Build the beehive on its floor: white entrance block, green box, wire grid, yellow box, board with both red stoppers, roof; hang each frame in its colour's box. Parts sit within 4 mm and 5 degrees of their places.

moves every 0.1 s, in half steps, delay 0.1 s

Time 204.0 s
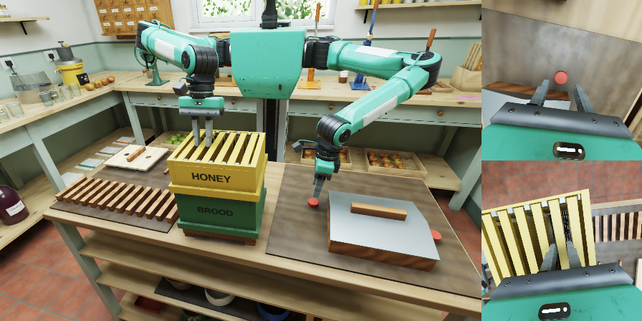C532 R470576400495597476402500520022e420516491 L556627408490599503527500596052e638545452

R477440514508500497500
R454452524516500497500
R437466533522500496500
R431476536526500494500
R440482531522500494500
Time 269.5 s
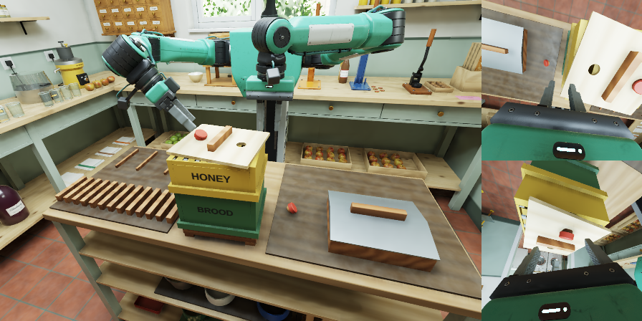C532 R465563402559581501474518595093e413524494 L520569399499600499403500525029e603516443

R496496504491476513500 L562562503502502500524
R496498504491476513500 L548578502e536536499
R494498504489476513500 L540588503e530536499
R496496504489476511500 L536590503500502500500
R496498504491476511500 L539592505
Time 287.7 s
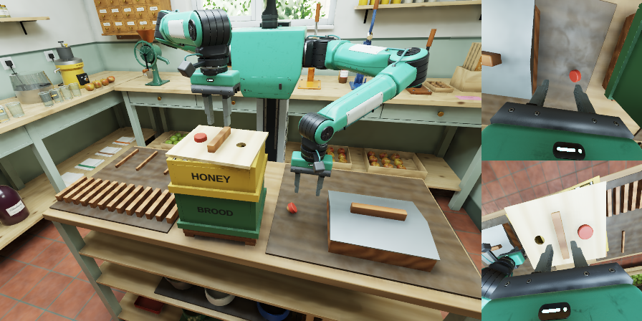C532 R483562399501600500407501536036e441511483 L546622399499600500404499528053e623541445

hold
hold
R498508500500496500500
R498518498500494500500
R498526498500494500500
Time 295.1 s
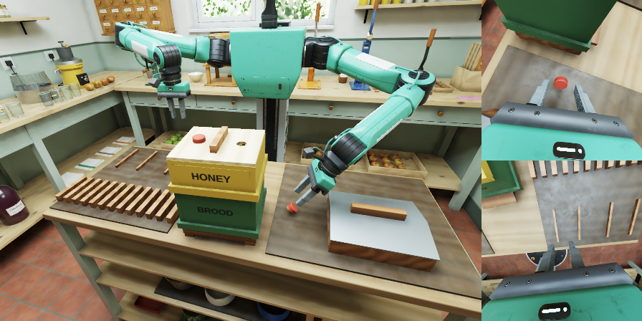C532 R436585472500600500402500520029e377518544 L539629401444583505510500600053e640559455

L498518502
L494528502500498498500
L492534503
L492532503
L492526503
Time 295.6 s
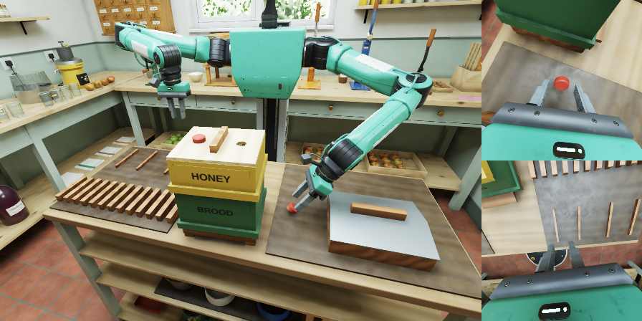C532 R436585472500600500402500520029e377518544 L538636401445583505509500600053e638563454

L490518503
L490514505
L496508502
hold
hold
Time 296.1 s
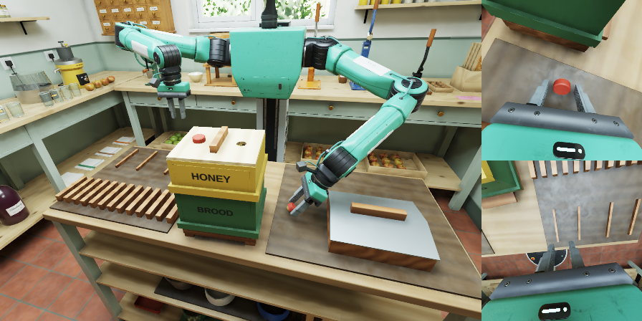C532 R436585472500600500402500520029e377518544 L536641401445583505509500600053e636565454

L500496502500500500460
L500496502500500500460
L500498502500500500460
hold
hold
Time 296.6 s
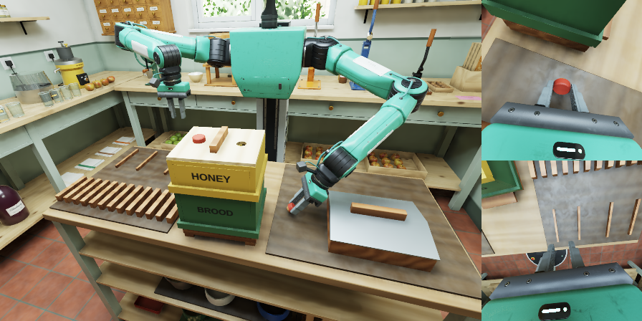C532 R436585472500600500402500520029e377518544 L536641401445583505509500600034e636565454

hold
L500484502
L500466502
L500438502
L500416502
L496402500500500496500e503450492
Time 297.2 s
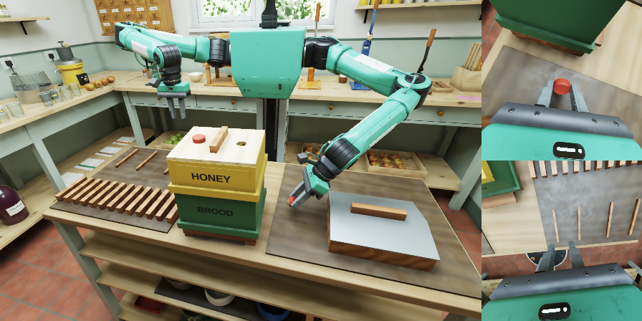C532 R436585472500600500402500520029e377518544 L536628402445583505509500600034e638560454

L492400501499502494500e495448488
L484402499499502490500e485448485
L478402498499502486500
L474404498498502482500
L472406498498502482500
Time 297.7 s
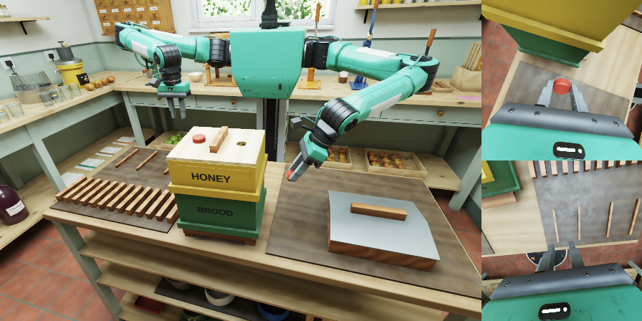C532 R436585472500600500402500520029e377518544 L531601401454589505510500599034e634544450

L472406498498502482500
L472406498496502480500
L472408498496502480500
L472410498498502480500e437438485
L472424496498502480500e433442488
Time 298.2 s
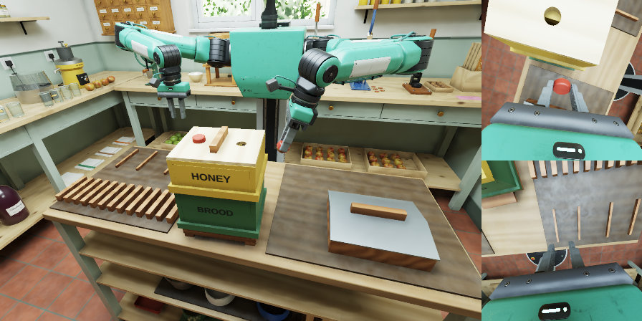C532 R436585472500600500402500520029e377518544 L523576400472596504512500599034e619528445

L470442497496504480500
L463462495496504476500
L457474494495504470500
L453486494493504468500
L451494494493504468500
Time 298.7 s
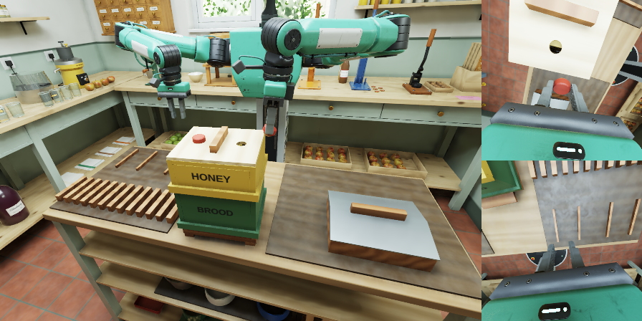C532 R436585472500600500402500520029e377518544 L512566398496600501516500599034e596517443

L453500494493504468500
L453502494493504468500
L455504494493504468500
L459504495494502472500
L472502496494502480500
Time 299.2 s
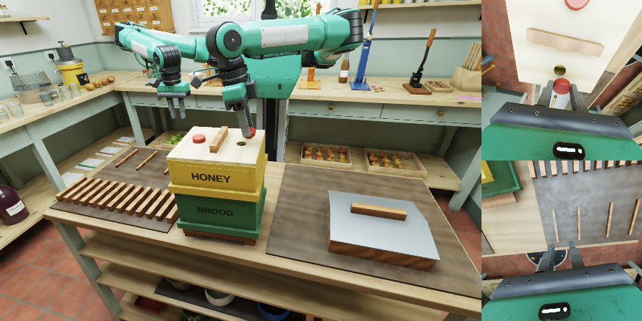C532 R436585472500600500402500520029e377518544 L499567396526596496519499598034e565515446

L486500499495502488500
L498500500
hold
L502500502500500500500
hold
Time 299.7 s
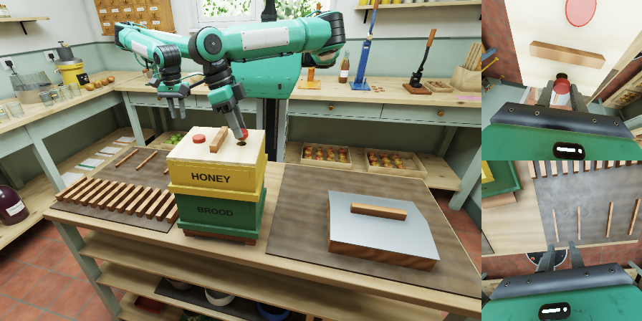C532 R436585472500600500402500520029e377518544 L496568395531595493520500598034e559516447

hold
hold
hold
hold
L506498501
hold
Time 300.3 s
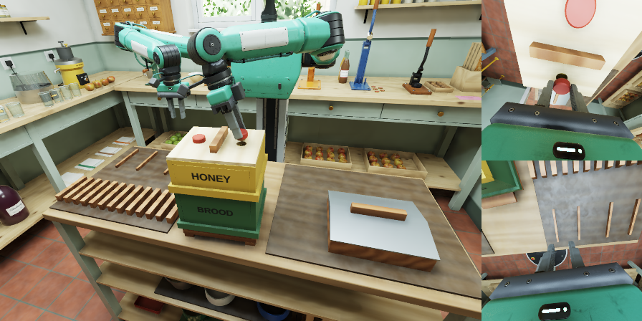C532 R436585472500600500402500520029e377518544 L496568395532595493520500598034e559516447

hold
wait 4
L504500502
L504504502500502502500
L502508502
L502510502500500502500
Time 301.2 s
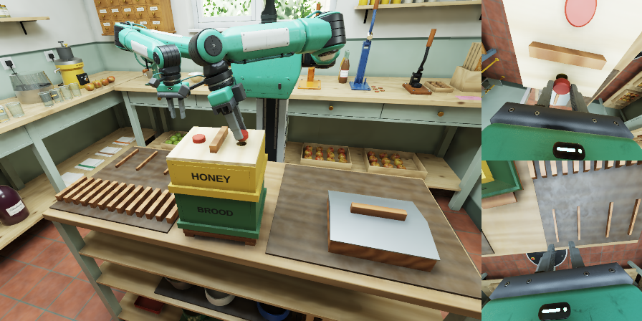C532 R436585472500600500402500520029e377518544 L496569395531595493521500598034e560516447

L502510502500500502500
L504510502
L504510502
L502508502
L502504502
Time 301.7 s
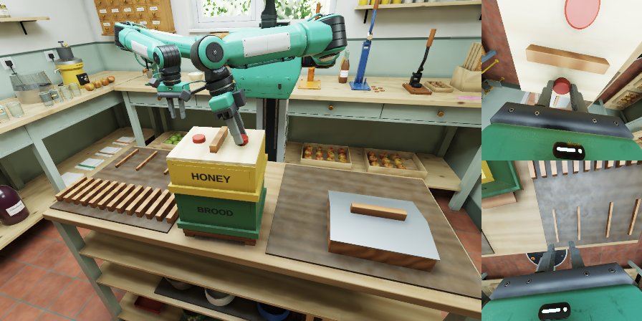C532 R436585472500600500402500520029e377518544 L496572395530595493521500598034e560518447

L502502502
hold
L504500504
hold
hold
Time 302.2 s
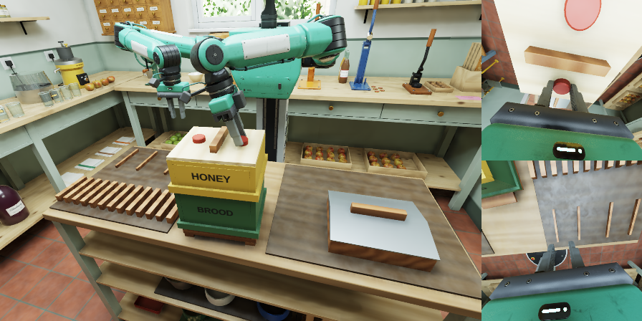C532 R436585472500600500402500520029e377518544 L496573395530595493521501598034e561518446

hold
L502498502500500500514
hold
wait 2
L504492502
L504480502
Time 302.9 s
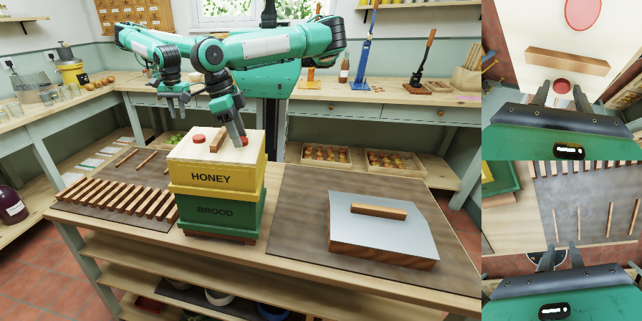C532 R436585472500600500402500520029e377518544 L496573395530595493521500598048e560518446

L508468501
L512458501
L516458501
L516466499
L512478499
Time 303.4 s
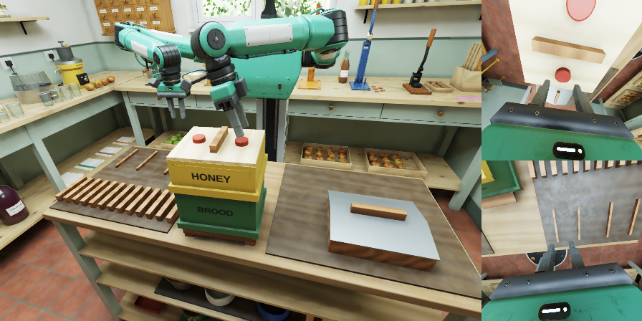C532 R436585472500600500402500520029e377518544 L498564395530595493521501598048e562514447

L508488501
L506494501
L504496502
hold
hold
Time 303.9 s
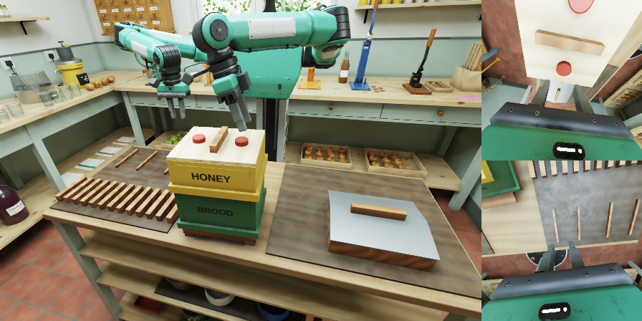C532 R436585472500600500402500520029e377518544 L499562394530595493521500598048e562513447

L504484502500500500492
L504468502
L512450501
L524444500500500502500
L546466496501502506500
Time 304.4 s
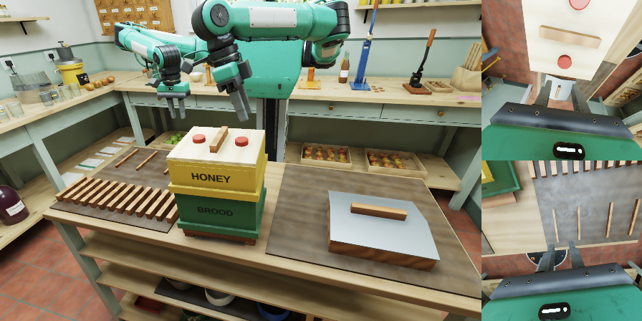C532 R436585472500600500402500520029e377518544 L501552394530595493520500598040e564508449

L564500493501502508500
L577532487503502508500
L581550487502502506500
L581556489502500506500e581522487
L579554489503500508500
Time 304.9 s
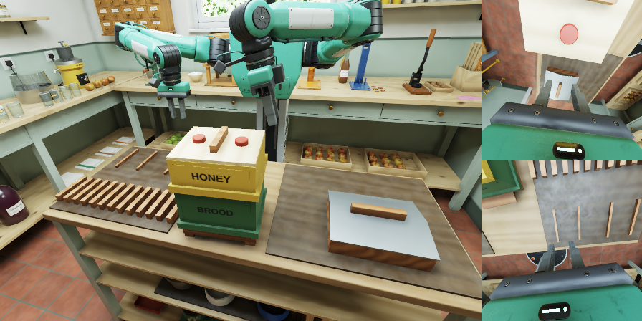C532 R436585471500600500402500520029e377518544 L521561390523597494522500598040e587511444

L581552489503502508500
L583556489503502508500
L583556489503502508500
L583554487503502508500
L581554487501502508500
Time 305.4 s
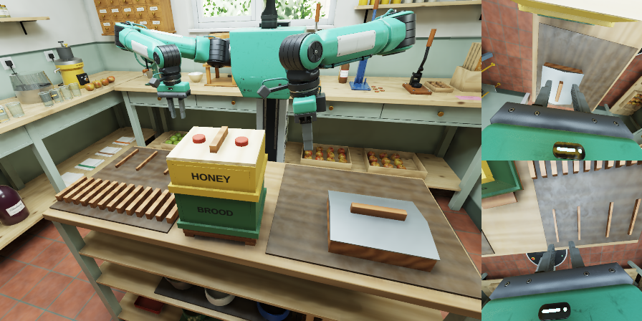C532 R436585472500600500402500520029e377518544 L544576387516599496524500597040e610519444

L579556489501502508500
L579556489503502508500
L581554487503502508500e553526514
L581554489503500508500e552526516
L579554489501500508500
